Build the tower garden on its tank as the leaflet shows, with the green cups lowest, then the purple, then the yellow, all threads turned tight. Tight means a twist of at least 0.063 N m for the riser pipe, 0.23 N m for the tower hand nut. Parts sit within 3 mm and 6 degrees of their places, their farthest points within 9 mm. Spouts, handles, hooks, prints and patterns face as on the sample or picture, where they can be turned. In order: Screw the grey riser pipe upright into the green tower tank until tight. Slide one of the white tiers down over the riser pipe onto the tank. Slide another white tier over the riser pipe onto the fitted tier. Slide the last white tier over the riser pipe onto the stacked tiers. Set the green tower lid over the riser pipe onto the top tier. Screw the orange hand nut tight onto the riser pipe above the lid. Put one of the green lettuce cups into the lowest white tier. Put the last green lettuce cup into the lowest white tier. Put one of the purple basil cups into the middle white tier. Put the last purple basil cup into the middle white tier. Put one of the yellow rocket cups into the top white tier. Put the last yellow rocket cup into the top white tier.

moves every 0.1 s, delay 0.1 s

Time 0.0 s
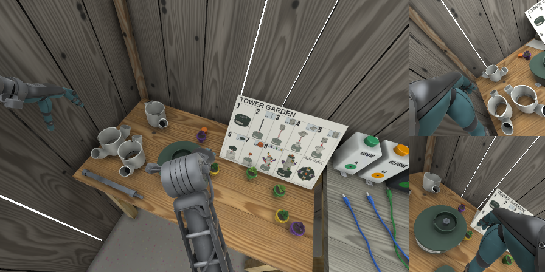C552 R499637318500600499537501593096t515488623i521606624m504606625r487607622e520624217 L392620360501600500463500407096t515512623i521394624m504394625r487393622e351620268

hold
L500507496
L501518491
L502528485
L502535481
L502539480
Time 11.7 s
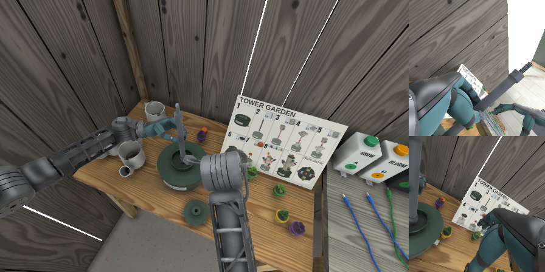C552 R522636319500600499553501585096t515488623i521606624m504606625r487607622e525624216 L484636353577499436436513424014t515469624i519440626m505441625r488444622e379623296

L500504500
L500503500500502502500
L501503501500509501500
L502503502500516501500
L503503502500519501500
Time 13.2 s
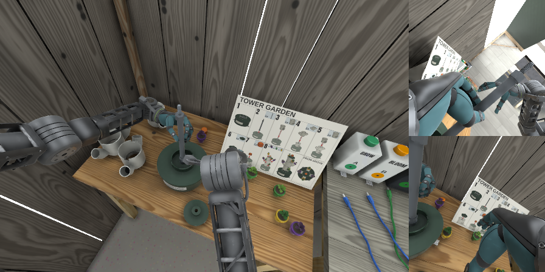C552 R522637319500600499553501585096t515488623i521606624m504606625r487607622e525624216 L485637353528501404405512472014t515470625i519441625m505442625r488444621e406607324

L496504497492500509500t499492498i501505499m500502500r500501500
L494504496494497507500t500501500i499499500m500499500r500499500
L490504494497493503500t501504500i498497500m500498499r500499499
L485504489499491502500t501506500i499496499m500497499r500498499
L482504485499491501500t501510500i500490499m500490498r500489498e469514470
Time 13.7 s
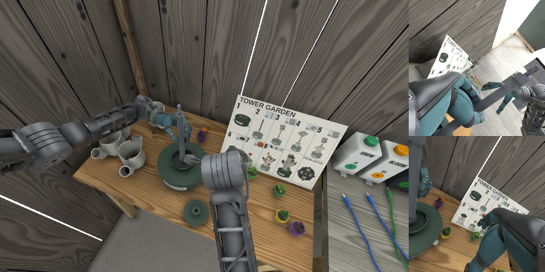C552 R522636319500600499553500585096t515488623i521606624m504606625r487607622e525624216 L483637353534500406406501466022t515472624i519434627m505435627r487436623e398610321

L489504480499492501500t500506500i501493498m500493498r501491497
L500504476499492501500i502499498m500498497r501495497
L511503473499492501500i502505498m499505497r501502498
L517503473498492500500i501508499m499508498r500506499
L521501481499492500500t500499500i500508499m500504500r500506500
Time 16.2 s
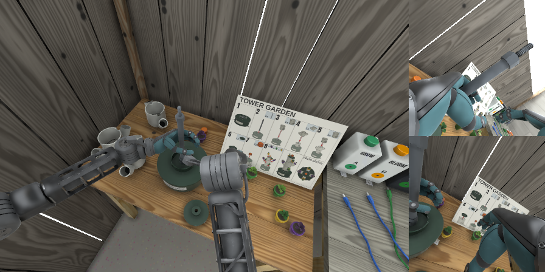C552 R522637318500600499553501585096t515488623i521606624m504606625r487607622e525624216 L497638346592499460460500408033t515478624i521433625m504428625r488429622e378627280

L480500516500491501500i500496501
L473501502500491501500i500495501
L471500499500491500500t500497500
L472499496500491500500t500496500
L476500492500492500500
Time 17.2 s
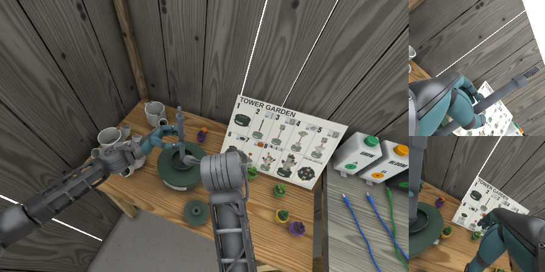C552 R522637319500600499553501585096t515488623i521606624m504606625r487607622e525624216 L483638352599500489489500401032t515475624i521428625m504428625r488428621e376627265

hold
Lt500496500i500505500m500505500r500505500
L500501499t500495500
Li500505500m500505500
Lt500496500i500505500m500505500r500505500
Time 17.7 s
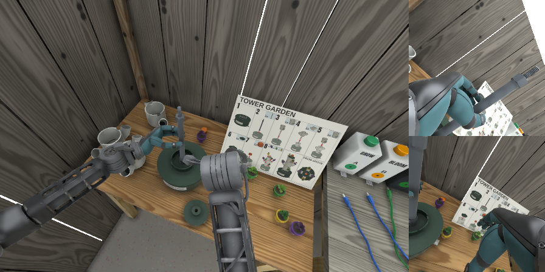C552 R522637319500600499553501585096t515488623i521606624m504606625r487607622e525624216 L483638352599500489489500401025t515473624i521433625m504433625r488432621e376627264

Lt500496500i500505500m500505500
Li500505500m500505500r500505500
Lt500496500i500505500m500505500r500505500
Lt500496500i500500499m500501500r500505500
Lt501491497i500506498m500502498r500505500
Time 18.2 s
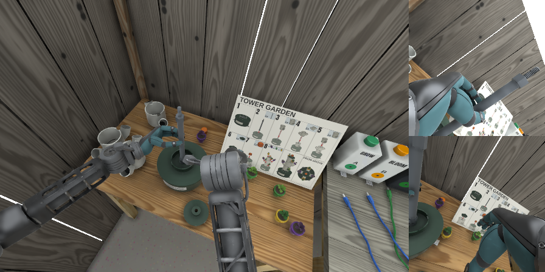C552 R522637319500600499553501585096t515488623i521606624m504606625r487607622e525624216 L483638352599500489489500401017t515470625i521438625m504438626r487439622e376627264

Lt502480493i499512496m500505497r500503499
L501500500500501500500t503472488i499517494m500509496r501505498
L501500501500508500500r501506498
L500501503500516500500t503472489i499517494r501505498e477497528
L500501503499520500500t503473489
L501501503499520500500
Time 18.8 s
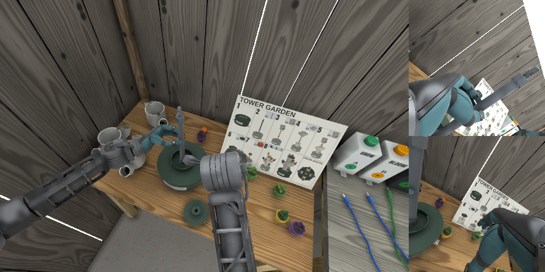C552 R522637319500600499553501585096t515488623i521606624m504606625r487607622e525624216 L483638352597500477477501403014t515468624i521439625m504439625r488439622e374626271

L501501503499520500500i500516494r500504499
L501501502500520500500
L502501502500519501500
L502501502499519501500
L502501502499520500500
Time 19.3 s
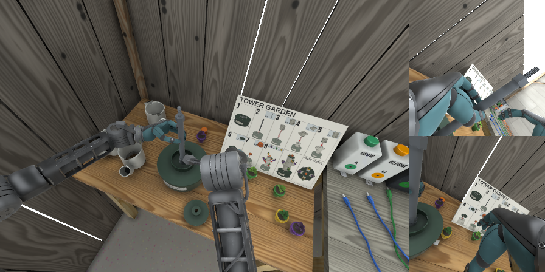C552 R522636319500600499553500585096t515488623i521606624m504606625r487607622e525624216 L484638353583500444444501417014t516468624i521440625m504439625r487440622e374624291

L502501502500519500500
L501501500500512500500t502471487m501506498
hold
hold
hold
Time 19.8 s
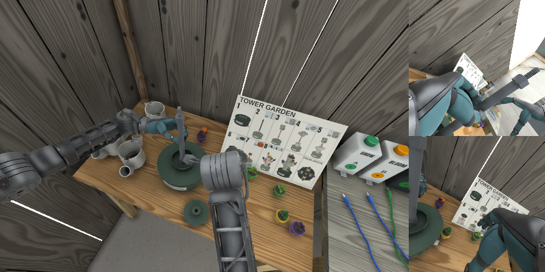C552 R522636319500600499553500585096t515488623i521606624m504606625r487607622e525624216 L484638353566500425425500434014t516468624i521440625m505440624r487440621e381620304

Lt501478492i499512496m500505499
L500501498t500492498i500504499m500502500r500501500
Lt500501500i500499500m500499500r500499500
Lt500503500i500497500m500497500r500497500
L501500498t500505500i500495500m500495500r500495500
L500500499t500514500i500486500m500486500r500484500
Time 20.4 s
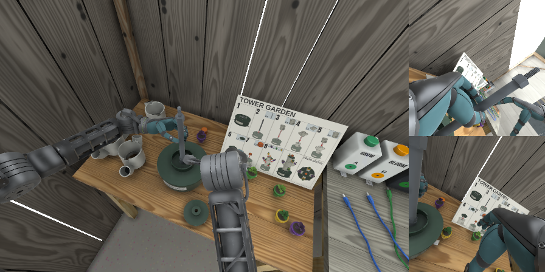C552 R522637319500600499553501585096t515488623i521606624m504606625r487607622e525624216 L483638353566500425425500434021t516471624i522436625m505436625r487437622e381620304

L493500504t500511500i499485500m500485500r500486500
L485500509i499491500m500492500
L482499511i500499500r500498500
L485499509i500502500
L492500505
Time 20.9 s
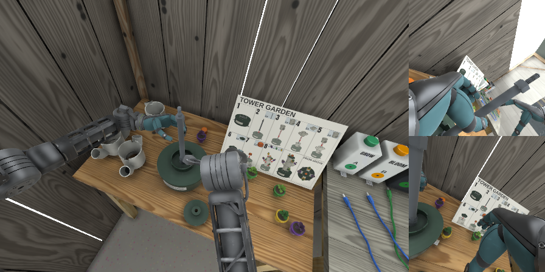C552 R522636319500600499553501585096t515488623i521606624m504606625r487607622e525624216 L479638358566500425425500434043t515482624i521424626m505424625r487423622e380619306

hold
hold
hold
Lt499501501i500497500
Lt499514501i500483498m499491500r500496500
Lt499532497i500466493m499476498r500481499
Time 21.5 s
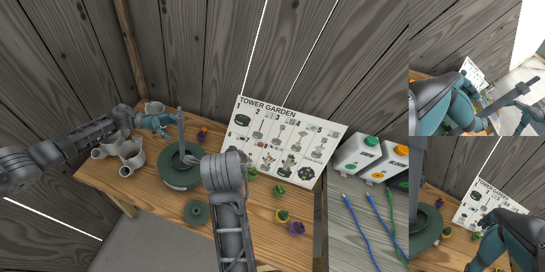C552 R522637319500600499553501585096t515488623i521606624m504606625r487607622e525624216 L478638359566500425425500434045t515484625i521423625m505424625r487424622e380618307

Lt500544487i500458487m499459491r500466494
Lt500538483i500465485m500456484r500459487
Lt498523486i500478488r500465484
Lt500509492i500490493m501486491
Lt501504496r500490494
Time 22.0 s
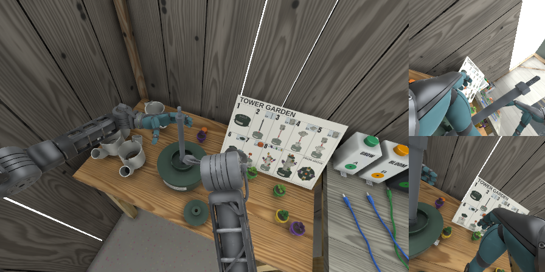C552 R522637319500600499553501585096t515488623i521606624m504606625r487607622e525624216 L478638359566500425425500434096t514534609i521372609m504372610r487375608e380618307

Lr500497498
hold
Lt500500499e509505496
Le518509494
L500500500500500501500e521508494
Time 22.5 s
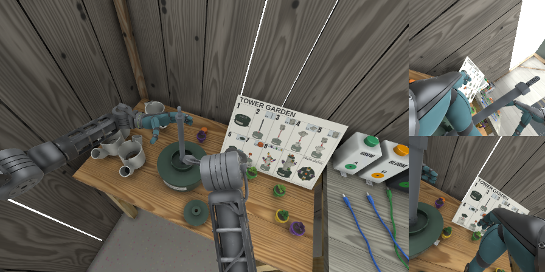C552 R522637319500600499553501585096t515488623i521606624m504606625r487607622e525624216 L478638359566500425425500434096t515536606i521370607m504370608r487369605e382619306

Le521507495
Le517505496
L500501500
hold
hold
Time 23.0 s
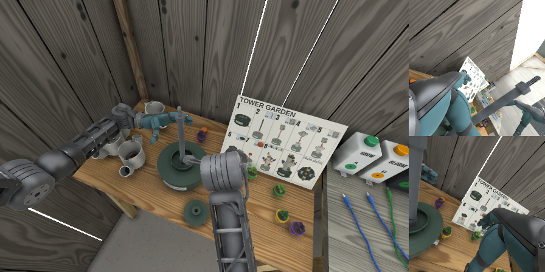C552 R522637319500600499553501585096t515488623i521606624m504606625r487607622e525624216 L478638359566500425425500434096t515536606i521370607m504370608r487369605e389622301

hold
hold
L492500499498495501500t500492508i500512510m500511510r500512510
L484500497496489502500t500488510m500512510
L479501494494485504500i500513510m500512509r500513510
L477501495494484504500t500492505r500506504
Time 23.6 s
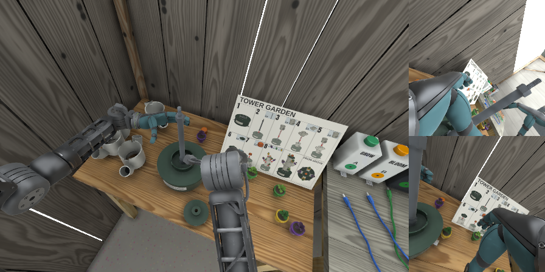C552 R522636319500600499553501585096t515488623i521606624m504606625r487607622e525624216 L475638360572500430430497428096t515530612i521378615m504378616r487378612e385624297

L476501495494483504500t500495503i500507504m500505503r500506504
L477501494493483505500t500496502m500505503
L478502493493483505500t500496502r500503502
L478502493493483505500t500499501i500502501m500501500
L479502493493484505500t500495501i500507502m500504501
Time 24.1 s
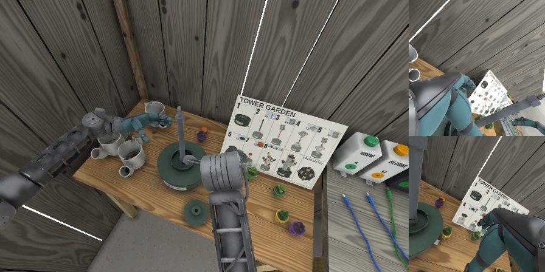C552 R522637319500600499553501585096t515488623i521606624m504606625r487607622e525624216 L462639362590506456458482411096t515520619i521388621m504387622r487387618e372625280

L479502493493484505500t500501500i500500501m500500501
L479503492492483506500t500494501i500502501m500502501
L479503492492483506500t500486504i500507502m500504501
L479503492493484506500t500501500i500498499m500499500
L480503492493484506500i500495498
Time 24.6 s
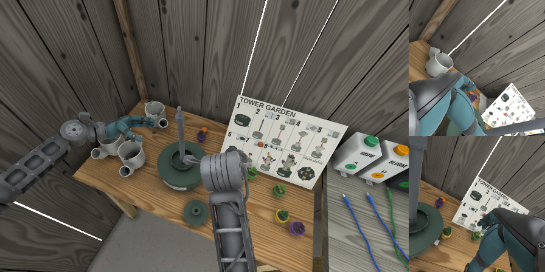C552 R522637319500600499553501585096t515488623i521606624m504606625r487607622e525624216 L450641363597517485491469405096t515512621i521394623m504390623r487387619e360622266

L480503492493484506500t500508498
L479504492493483506500e521501478
L480505492492483506500e518500481
L480504492492484507500e514499484
L480504493493484507500e513498486
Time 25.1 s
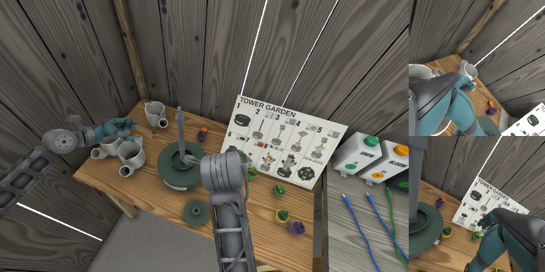C552 R522637319500600499553501585096t515488623i521606624m504606625r487607622e525624216 L438644364594532513525462411096t515517620i521389621m504388623r487387619e363621252

L480505492493484507500e514499488
L480506492493484508500e513499491
L480506492493483508500e511500493
L481506493493484508500e508500496
L481507493493484508500e505501499
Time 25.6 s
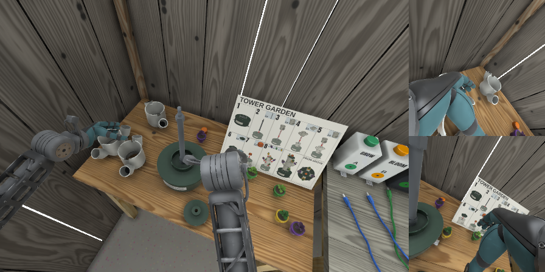C552 R522637319500600499553501585096t515488623i521606624m504606625r487607622e525624216 L426647364579549536556463426096t515517620i521389621m504388623r487387619e367620244

L481507494493484508500e502501501
L482508494494484508500e499501504
L482509494494484509500e495502507
L482510494493484509500e491503511
L482511496494484508500e488503515
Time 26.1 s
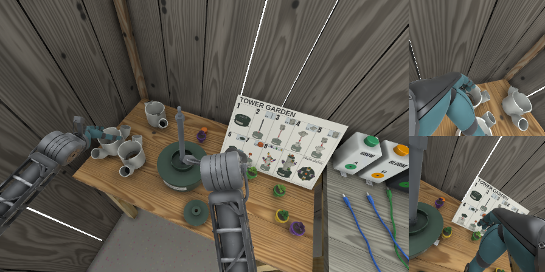C552 R522637319500600499553501585096t515488623i521606624m504606625r487607622e525624216 L414652365555565552581471450096t515517620i521389621m504388623r487387619e368621245

L483512498494484508500e486503518
L484514499494485509500e486504523
L485516501494485509500e494506525
L487518504494484509500e497507529
L490519507495485509500e502508532
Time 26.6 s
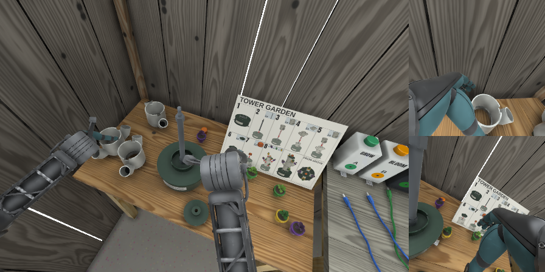C552 R522637319500600499553501585096t515488623i521606624m504606625r487607622e525624216 L404660367525575561597487478096t515517620i521389621m504388623r487387619e366623256

L493517509496487508500e510508528
L497513508497490506500
L499507504498494503500
hold
hold
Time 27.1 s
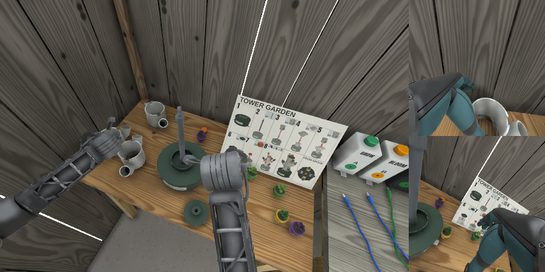C552 R522636319500600499553500585096t515488623i521606624m504606625r487607622e525624216 L401667372500579562600500499096t515517620i521389621m504388623r487387619e374627268

hold
L500512510
L499523519
L499521519
L500513512
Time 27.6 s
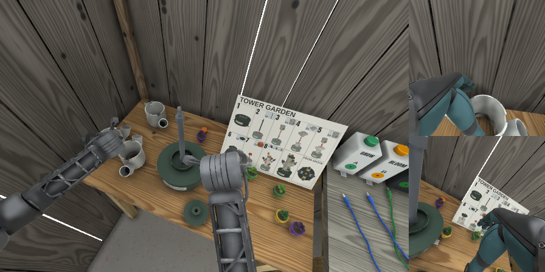C552 R522637319500600499553501585096t515488623i521606624m504606625r487607622e525624216 L402672375500579562600500499096t515517620i521389621m504388623r487387619e376627271

L500506505
hold
hold
L500501500t500496502i500505503m500506503r500506503
Lt500495503
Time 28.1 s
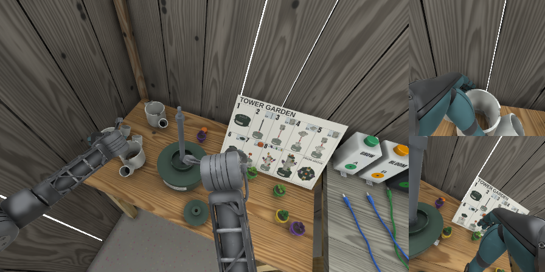C552 R522637319500600499553501585096t515488623i521606624m504606625r487607622e525624216 L403676379501579562600500499096t515517620i521389621m504388623r487388619e379628273

Li500507503m500506502r500506502
Lt500495502i500506502m500506500r500505501
Lt500495502r500505500
Li500503501m500505500r500505500
Lt500501500m499506501r500505500
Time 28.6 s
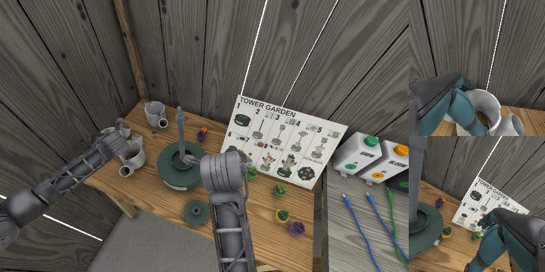C552 R522637319500600499553501585096t515488623i521606624m504606625r487607622e525624216 L403676379501579562600500499096t515511623i521396625m504399625r487399622e379628273

Lm499501501r500505500
Lt500487503i500507502m500502500r500504500
Lt500473505i500512503m500504500
Lt501466504i499517503m500509500
Li499519503m500510500r500505501
Li499520503m500512500
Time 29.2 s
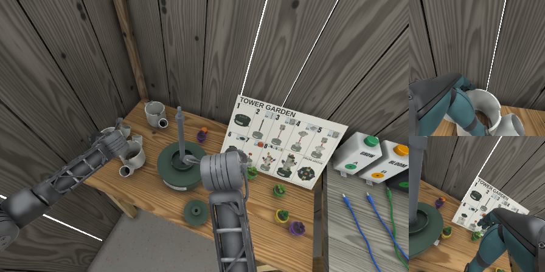C552 R522637319500600499553501585096t515488623i521606624m504606625r487607622e525624216 L403676379500579562600500499093t515507625i522398625m504399625r487403621e379628274

Lt500471503m501512500
L500498500
L501484501499503500500e492498498
L502467505499507500500e487497498
L507456513499512499500e486497501
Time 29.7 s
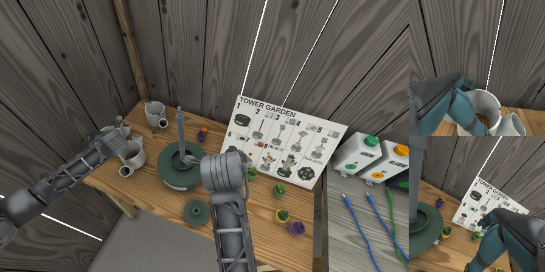C552 R522637319500600499553501585096t515488623i521606624m504606625r487607622e525624216 L403669379503579561600501494093t516508624i522399626m504400625r487404622e376627274

L513453519498516499500e486497508
L518452521498518499500e486496513
L520454521498519499500e487496515
L521456520498519499500e488495517
L522458519498519498500e489495518
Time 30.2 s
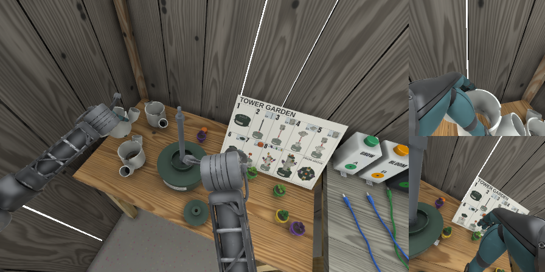C552 R522637319500600499553501585096t515488623i521606624m504606625r487607622e525624216 L415646385521581554594499465093t516508624i522399626m504400625r487404622e372625280

L523460517499520498500e490495519
L524461514499520498500e491495519
L524462512500519498500e492494520
L524462511500519498500e493493521
L525463509500519499500e495492521
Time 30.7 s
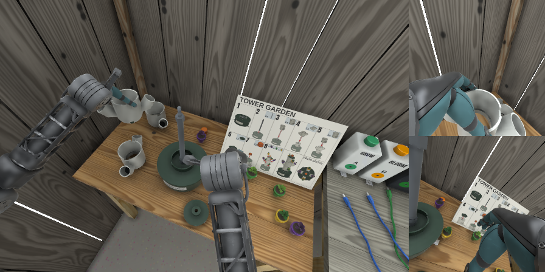C552 R522637319500600499553501585096t515488623i521606624m504606625r487607622e525624216 L431624388540582541575496434093t516508624i522399626m504400625r487404622e371622292

L525463508500519499500e496492522
L526465506500520498500t499470503i498517502r501503500e497492522
L526465504500520498500e498492522
L526466503501519498500e500491523
L526466502501519498500
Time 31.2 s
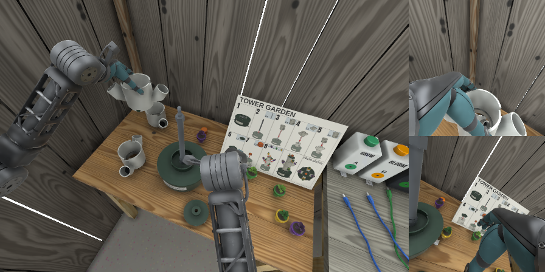C552 R522637319500600499553501585096t515488623i521606624m504606625r487607622e525624216 L446605386554581522546494411093t515508624i521400625m504400625r488404622e373618304

L527467499501519499500
L527468498501519499500
L528469497501520499500
L528470495501520498500
L528471493501519499500
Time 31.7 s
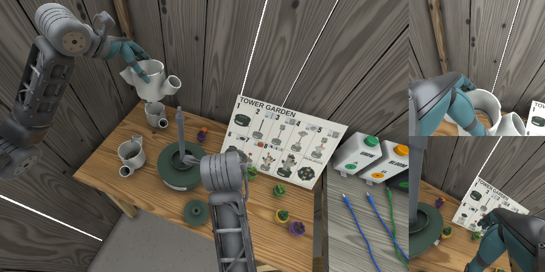C552 R522637319500600499553501585096t515488623i521606624m504606625r487607622e525624216 L460587379561580502510494401093t515508624i521400625m504400625r488404622e379613316

L529472492501519499500
L530472490501519499500
L530473488502519499500
L531476486502519499500
L532480484502519500500
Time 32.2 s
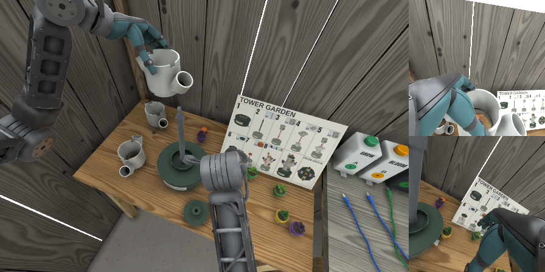C552 R522637319500600499553501585096t515488623i521606624m504606625r487607622e525624216 L475571366559578479471497404093t515508624i521400625m504400625r488404622e391605327

L533486481502519500500
L532495479502519500500
L523509484502517500500
L513518491501513500500
L505514496500507500500
